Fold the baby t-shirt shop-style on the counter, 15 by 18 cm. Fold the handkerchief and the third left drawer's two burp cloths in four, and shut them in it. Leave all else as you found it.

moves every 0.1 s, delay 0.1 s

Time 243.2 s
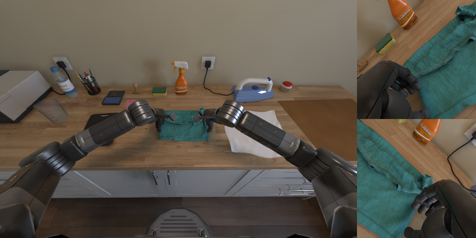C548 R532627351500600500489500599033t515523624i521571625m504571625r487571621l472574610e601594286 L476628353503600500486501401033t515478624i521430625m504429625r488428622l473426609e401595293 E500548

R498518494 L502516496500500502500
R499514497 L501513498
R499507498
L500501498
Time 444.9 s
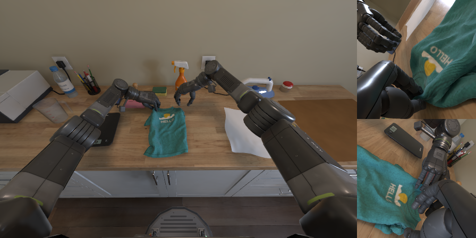C548 R504618384487599501401487504034t515522624i521571625m504571625r488571621l472573609e561571314 L464634391524593527403523507000t516462626i523448626m504447626r488453621l472451610e421583308 E500548

hold
R501498497
R500498493
R500497487500500499500
R500496479500500498500
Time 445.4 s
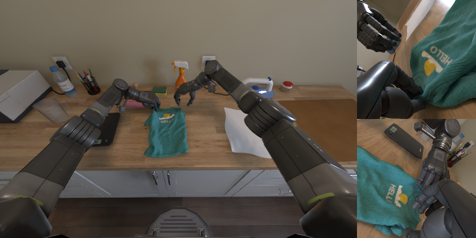C548 R504617383486599501401486504034t515522624i521571625m504571625r488571621l472573609e565572313 L464634391524593527403523507000t516462626i523448626m504447626r488453621l472451610e421583308 E500548

R500496472500500498500
R499496467500500497500e530506491
R498496464500500497500e529502491
R497496462499500497500
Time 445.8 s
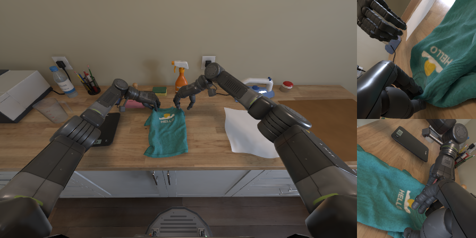C548 R504616372490600501401490504034t515522624i521571625m504571625r488571621l472573609e577575310 L464634391524593527403523507000t516462626i523448626m504447626r488453621l472451610e421583308 E500548

R496497462499500497500
R495497462500499497500
R493498464500499497500
R490499465499500497500
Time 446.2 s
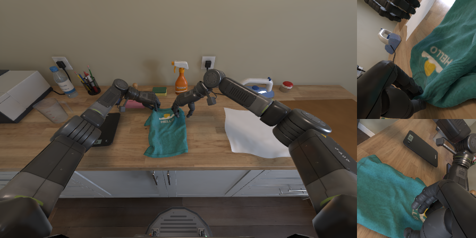C548 R502615357495600501400495504034t515522624i521571625m504571625r488571621l472573609e585576306 L464634392524593527403523507000t516462626i523448626m504447626r488453621l472451610e421583308 E500548

R486501466499500498500
R481502468
R477503471500500499500
R475504473
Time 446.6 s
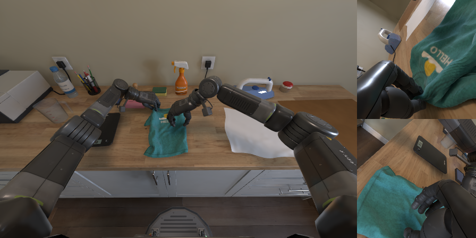C548 R496616345497600500400497504034t515522624i521571625m504571625r488571621l472573609e586577305 L464634392524593527403523507000t516462626i523448626m504447626r488453621l472451610e421583308 E500548

R473505475e487502505
R472506477e485501506
R471506478500500499500e482503506
R471508479e479505506
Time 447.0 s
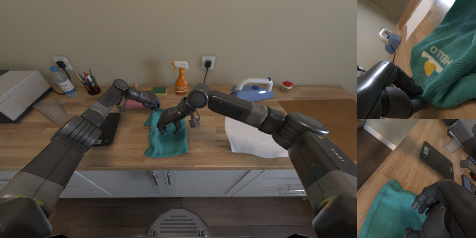C548 R485619335498600500400498504034t515522624i521571625m504571625r488571621l472573609e580578308 L464634392524593527403523507000t516462626i523448626m504447626r488453621l472451610e421583308 E500548

R472509480
R472512481
R474515483500500500500
R479519487
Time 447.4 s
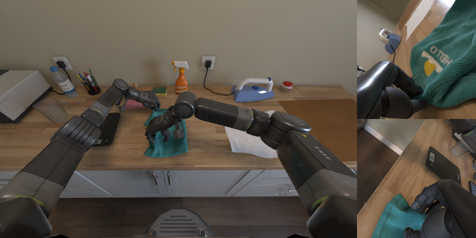C548 R473623328499600500400499504034t515522624i521571625m504571625r488571621l472573609e572581309 L464634392524593527403523507000t516462626i523448626m504447626r488453621l472451610e421583308 E500548

R485521491
R492519495
R497515498
R500508499
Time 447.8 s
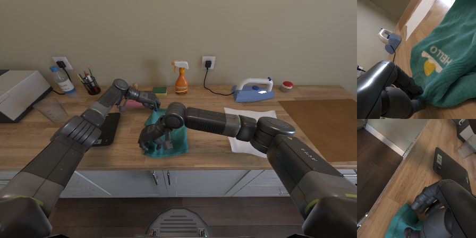C548 R468631325500600500400500504034t515522624i521571625m504571625r488571621l472573609e568585308 L464634392524593527403523507000t516462626i523448626m504447626r488453621l472451610e421583308 E500548

R501502499
hold
hold
hold
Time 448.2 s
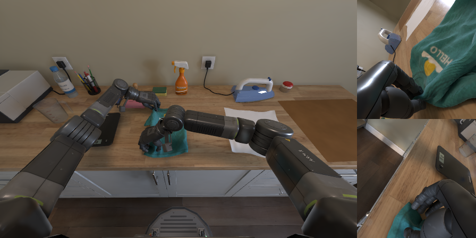C548 R468633325499600500400499504034t515522624i521571625m504571625r488571621l472573609e568586308 L464634392524593527403523507000t516462626i523448626m504447626r488453621l472451610e421583308 E500548

R501500499
R501505500
R501510500
R501513500
R501512500
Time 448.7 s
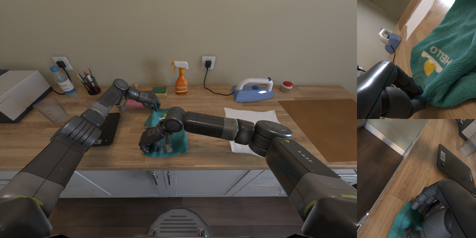C548 R468636325499600500400499504034t515522624i521571625m504571625r488571621l472573609e567588307 L464634392524593527403523507000t516462626i523448626m504447626r488453621l472451610e421583308 E500548

R501509499
R500505499
R501504499
Rt500501500
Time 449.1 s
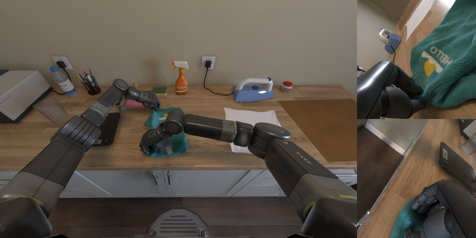C548 R467638326499600500400499504034t515522624i521570625m504571625r488571621l472573609e567589307 L464634392524593527403523507000t516462626i523448626m504447626r488453621l472451610e421583309 E500548

R501503499m500500501
hold
Rt500502500r500498500l500499500
R501502499t500507499i500498500r500495500l500495500
Rt500511498i500496499m500498499
Rt501510498i500495499r500496500
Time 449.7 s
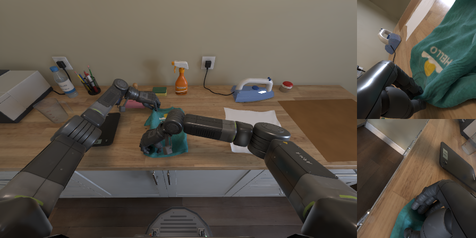C548 R467638326499600500400499504030t515525624i521570625m504570625r488568621l472570609e567589307 L464634392524593527403523507000t516462626i523448626m504447626r488453621l472451610e421583309 E500548

Rt500504500i500497500l501497500
Rt500499501i500500501r500498500
Rt500497501m500500501r500498500
R502501499500500499500m500499501r500498500l500498500
Rr500498500
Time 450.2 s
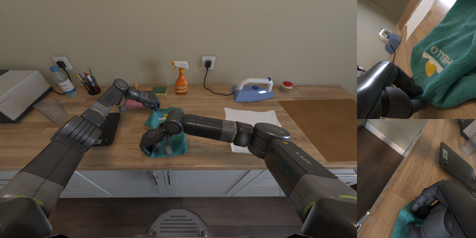C548 R467638326499600500400499504022t515530623i521566625m504568625r488564621l473566609e567589307 L464634392524593527403523507000t516462626i523448626m504447626r488453621l472451610e421583309 E500548

R502502499t500498501
Rt500501500i500499500m500499500l500499500
Rt500508498i500495499m500497499r500499500
Rt501515496i500491498m500495499l500499500
Rt502517495i500490498m500495499r500499500l500499500
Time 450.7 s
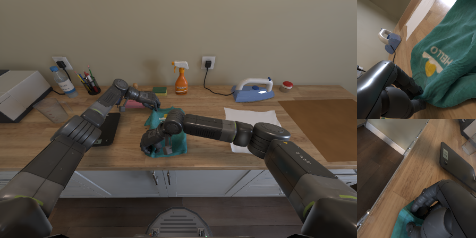C548 R467639326500600500400500504012t516537622i521562624m504564624r488562621l472564609e567589307 L464634392524593527403523507000t516462626i523448626m504447626r488453621l472451610e421583309 E500548

R502502499i500493498m500496499r500498500l500498500
Rt501508497i500495498m500496499r500497500l500497500
R502502499i500494498r500497500l500497500
Rt500508497m500497500
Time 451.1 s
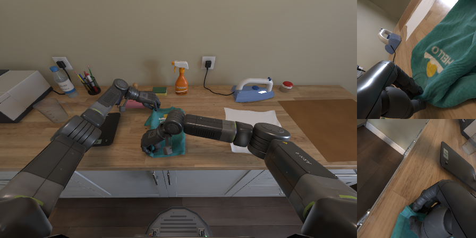C548 R467639326500600500400500504001t517543620i521559623m504560623r488559621l472561609e567589307 L464634392524593527403523507000t516462626i523448626m504447626r488453621l472451610e421583309 E500548

R502502499
R502503499i499493499r500499500l500499500
Rt501509497m500497500r500498500l500498500
R502503499i500492498
R502503499t501511496m500496499r500498500l500498500
Ri500492498r500498500
hold
R502502499i499491497l500499500
Rt501512495m501496499r500499500
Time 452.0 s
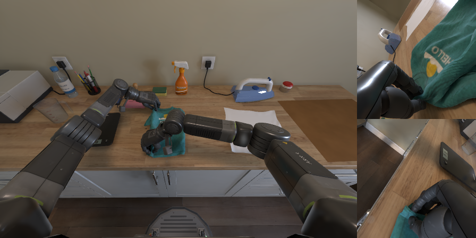C548 R467639326499600500400499504000t516542621i520558624m504558624r488555621l472557609e567589307 L464634392524593527403523507000t516462626i523448626m504447626r488453621l472451610e421583309 E500548

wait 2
Ri500491497l500499500
Rt501513495
hold
Rr500499500
Ri499490497m500496499
hold
Rl501499500
R502503499m500495498
R503500498t501514494r500499500 L501497499500499499500
R504495498 L502494498500497498500
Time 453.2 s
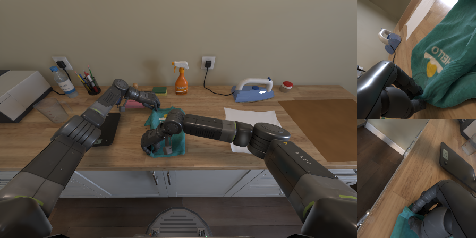C548 R467638326499600500400499504000t516542622i520558625m504557625r488554621l473555609e567589307 L464634392525593527403524506000t516462626i523448626m504447626r488453621l472451610e421583309 E500548

R506487497i500490496 L502490497499495497500
R506478496 L504486497498493496500
R508472495 L506483496498492495500
R511469495 L508481496497490494500e483503492
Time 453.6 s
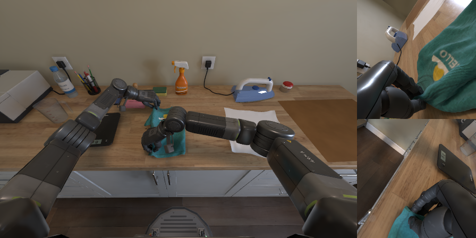C548 R470631324500600500400500504000t517542622i521557625m504557625r488553621l473555609e570585308 L465629391527592527404529497000t515462626i523448626m504447626r488453621l472451610e415586305 E500548

R514469496500500501500 L510477496498491493500
R516469496500500503500 L512474496498493492500
R518470497500500504500 L515472496499497492500
R519471497500500505500 L518471497501500492500
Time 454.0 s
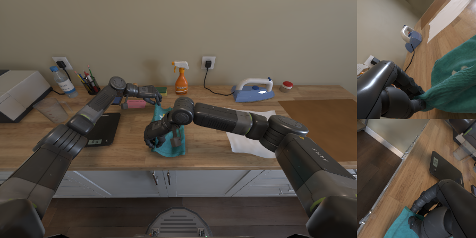C548 R476619323497600500400497504000t517542622i521558625m504557625r488553621l473555609e577581308 L470620390534590527409538487000t515462626i523448626m504447627r488453621l472451610e410586303 E500548

R520472497500500505500 L521471497502502493500
R521472498500500505500 L522472497501502493500
R522473498500500505500 L522472497501501493500
R523473497500500505500 L523472497501501493500
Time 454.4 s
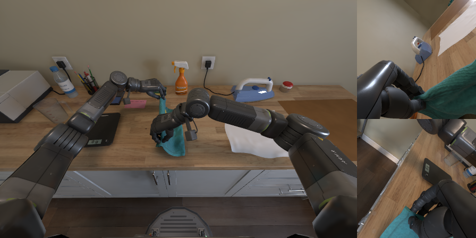C548 R483608323489599501401489504000t517542622i521558625m504557625r488553621l473555609e586578305 L478608389543586528413547490000t515462626i523448626m504447627r488453621l472451610e411586304 E500548

R523474497500499504500 L523473497501502493500
R522474497499499504500e523489491 L524473497501502493500
R522475498499500505500 L523474497501502494500
R523474498500500506500 L524474497501501494500
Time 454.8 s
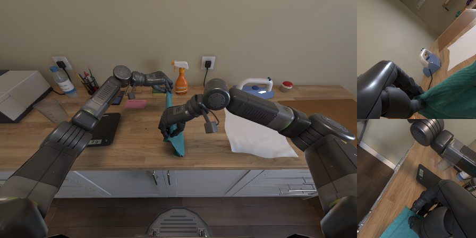C548 R492598322483599500402483504000t517542622i521558625m504557625r488553621l473555609e596574301 L488598389552581528417555492000t515462626i523448626m504447627r488453621l472451610e415585306 E500548

R523474497500500507500 L524474497501501495500
R523474497500500507500 L524473498501501495500e510491507
R523475497500500507500 L524473498501501495500
R523475498500500506500 L523475498501501495500
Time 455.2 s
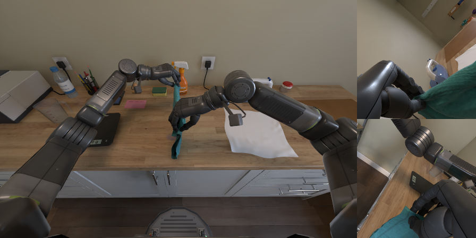C548 R501588321473596501404473503000t517542622i521558625m504557625r488553621l473555609e605572295 L497588388557577528421561494000t515462626i523448626m504447627r488453621l472451610e419582308 E500548

R523476498499500506500 L524475497501501496500
R524476498499500507500t501514495 L525475497501501496500
R525477498500500507500 L526476497501501495500
R526478497500500507500 L527478498501501495500
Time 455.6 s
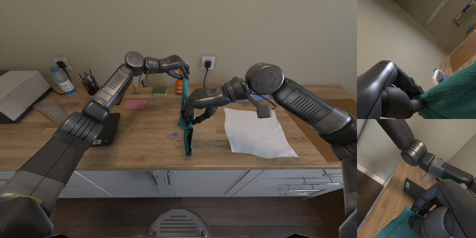C548 R510579321464593500407464504000t517543622i521558625m504557625r488553621l473555609e612571287 L508578387562573528425566496000t515462626i523448626m504447627r488453621l472451610e424580311 E500548

R526480497500500506500i499488496l500499500 L527479498501501495500
R527481498500500506500m500494498 L527479498501501496500
R528482498500500505500t501514494 L528481497501501496500
R529483498500500505500r500499500 L530482498501501497500
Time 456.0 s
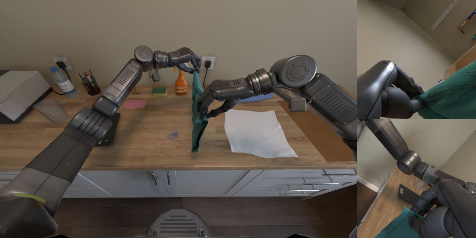C548 R521571320456590501410457504000t516543622i520558625m504557625r488553621l473554609e619570279 L519570387567569527429570498000t515462626i523448626m504447627r488453621l472451610e432577313 E500548

R527485498500500504500l500499500e514494481 L529485498500501497500e521488505
R526487498500499504500e512493482 L527486498
R521490498500499503500 L521489498501500498500
R516492499500500502500 L516492498501500498500
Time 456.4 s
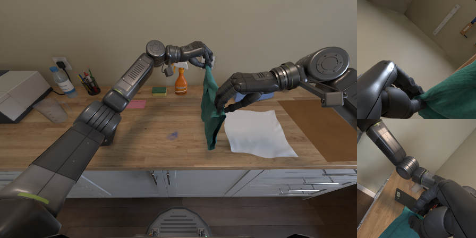C548 R532566320451587501413451503000t516543622i520558625m504557625r488552621l473553609e624568271 L531565387569567527431572499000t515462626i523448626m504447627r488453621l472451610e440572315 E500548

R508496499 L509495498
R503497499
hold
hold
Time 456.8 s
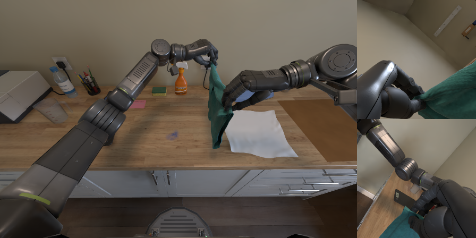C548 R534565320451587500413451503000t516543622i520558625m504557625r488552621l473553609e625567270 L533564387570566527432573499000t515462626i523448626m504447627r488453621l472451610e442572315 E500548

hold
hold
hold
R498500499
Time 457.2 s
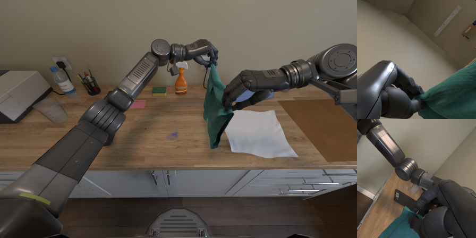C548 R534565320451587500413451503000t516543622i520558625m504557625r488552621l473553609e625567270 L533564387570566527432573499000t515462626i523448626m504447627r488453621l472451610e442572315 E500548

R497500499 L498498498
hold
hold
L498499499
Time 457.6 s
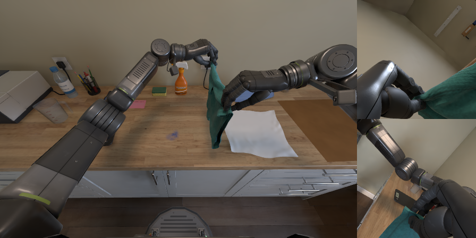C548 R534565320451587500413451503000t516543622i520558625m504557625r488552621l473553609e625567270 L533564386570566527432573499000t515462626i523448626m504447627r488453621l472451610e442572315 E500548

hold
hold
hold
hold
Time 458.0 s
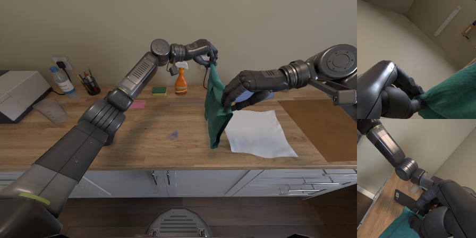C548 R534565320451587500413451503000t516543622i520558625m504557625r488552621l473553609e624567270 L533564387570566527432573499000t515462626i523448626m504447627r488453621l472451610e441572315 E500548

hold
hold
hold
hold
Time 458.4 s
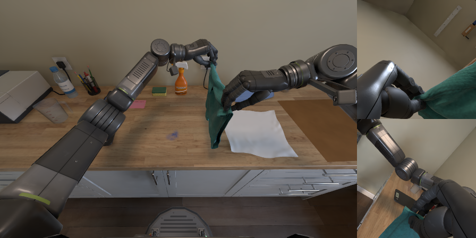C548 R534565320451587500413451503000t516543622i520558625m504557625r488552621l473553609e624567270 L533564387570566527432573499000t515462626i523448626m504447627r488453621l472451610e441572315 E500548

hold
R496502497 L497502499
R493506496 L494507500
R489511495499500499500 L490512501
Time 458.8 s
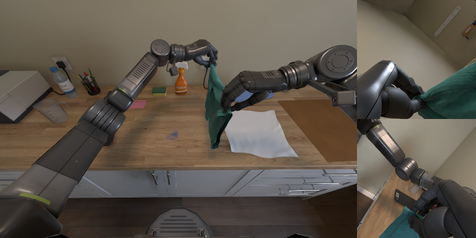C548 R533566320451587501413451503000t516543622i520558625m504557625r488552621l473553609e624567270 L533565387570566527432573499000t515462626i523448626m504447627r488453621l472451610e441572315 E500548

R486515496499500497500 L487515502
R483517496500500496500 L483519501
R481518497500500494500 L481520500499500501500
R479518497500500493500 L480520499
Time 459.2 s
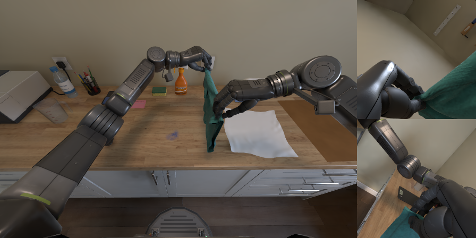C548 R527573319456590500410456504000t516543622i520558625m504557625r488552621l473553609e623570273 L526573388570567527431573499000t515462626i523448626m504447627r488453621l472451610e438578313 E500548

R478518498500500493500 L480518498500500502500
R478518498501500493500 L479519498
R478518498501500492500t501515494 L479518498500499502500
R478518498500500492500 L479519499
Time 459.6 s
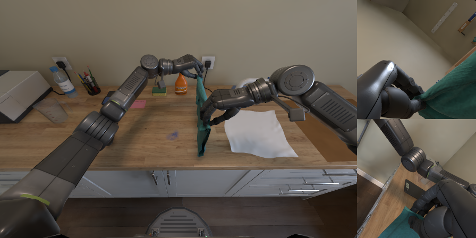C548 R519581318465594500406465504000t516543622i520558625m504557625r488552621l473553609e618572280 L519581388568568527429571498000t515462626i523448626m504447627r488453621l472451610e433583311 E500548

R477517498500500493500 L479517499500500501500
R477517498500500493500i500487496r500499500 L478518499500500501500
R477516498501500493500m501494497e484499519 L478517499499500502500
R477517498501501492500m501493497 L478517499
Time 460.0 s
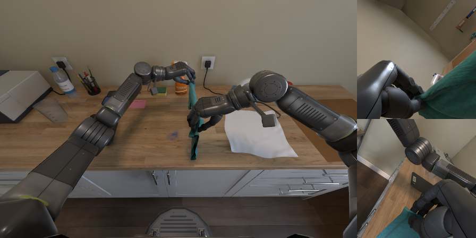C548 R511589318475597499403475503000t516542623i521558626m504557625r488551621l473553609e612573287 L510589388566570527428569497000t515462626i523448626m504447627r488453621l472451610e428586309 E500548

R477517498501501492500t501516493 L478516499500500502500e488505494
R477517498500500493500l500499500 L478518498e487506495
R477517499500500493500 L478517498500499502500e488506495
R478517499500500493500 L479517499e490505495
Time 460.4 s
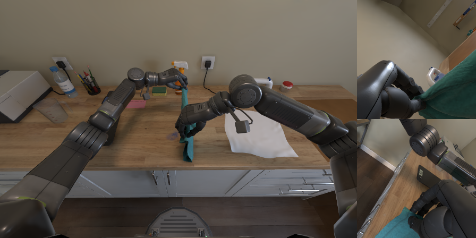C548 R502596318485599500401485504000t517542623i521558626m504557625r488551621l472553609e604573295 L502596388565571527426568497000t515462626i523448626m504447627r488453621l472451610e424589306 E500548

R478517499500500493500 L479517499500500501500
R478518499500500493500 L479519499500500502500
R478518499501500492500 L479517499500499503500
R478518498501500492500 L480517498500499503500
